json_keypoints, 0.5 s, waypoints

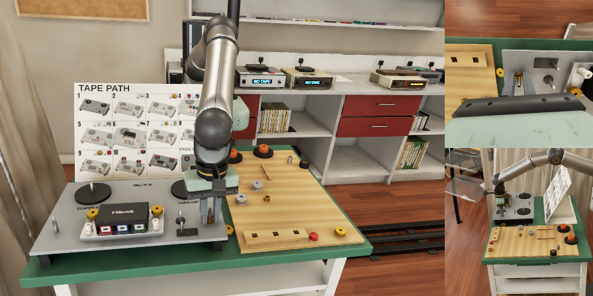R 715 -30 63, 0 0 -100, 11 -99 0, 17. Base. Camera 1234 -108 509, -88 17 -45, 16 99 5
{"arm": {"points": [715.3, -30.6, 182.6, 713.5, -12.1, 62.7, 717.4, -48.6, 62.6]}, "base": [0.0, 0.0, 0.000]}

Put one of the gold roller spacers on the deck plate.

{"arm": {"points": [715.3, -30.6, 181.8, 712.9, -4.6, 61.9, 718.0, -56.0, 61.8]}, "base": [0.0, -0.3, 0.000]}
